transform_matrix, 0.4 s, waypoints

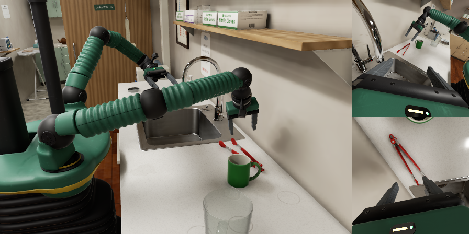R 727 -95 1048, 25 38 -89, -96 18 -19, 78. L 497 321 1136, 38 -83 -40, -91 -42 1, 110. Base. Camera 273 -1043 1499, 18 92 -36, 98 -20 -3
right matrix: -0.090 -0.964 0.249 0.727 -0.905 0.183 0.384 -0.095 -0.416 -0.191 -0.889 1.048; gripper: 0.078
left matrix: 0.180 -0.908 0.378 0.497 -0.363 -0.418 -0.833 0.321 0.914 0.013 -0.405 1.136; gripper: 0.110
base: 0.000 0.000 0.000

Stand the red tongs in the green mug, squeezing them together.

right matrix: -0.089 -0.964 0.249 0.729 -0.905 0.183 0.384 -0.090 -0.416 -0.191 -0.889 1.015
left matrix: 0.181 -0.908 0.378 0.496 -0.362 -0.418 -0.833 0.321 0.915 0.014 -0.404 1.136
